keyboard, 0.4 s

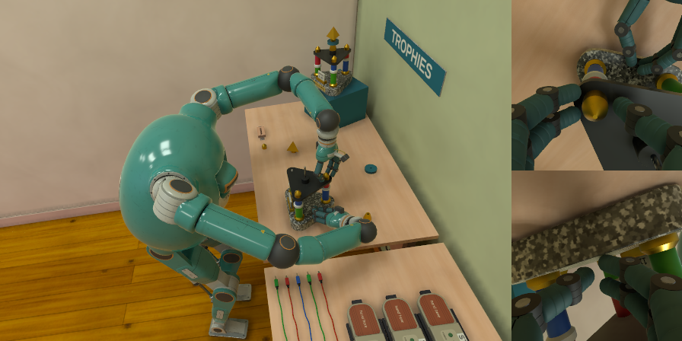R 118 997 868, -50 40 77, -86 -26 -44, 3, tips 0 -11 146, 12 10 147, -12 10 147. L 152 881 930, -1 100 0, -73 -1 -68, 28, tips 0 23 146, 12 -22 147, -12 -22 147. Base. Camera 1056, -8 66 74, 99 11 0

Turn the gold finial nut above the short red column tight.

R> x2 L> d1 q47
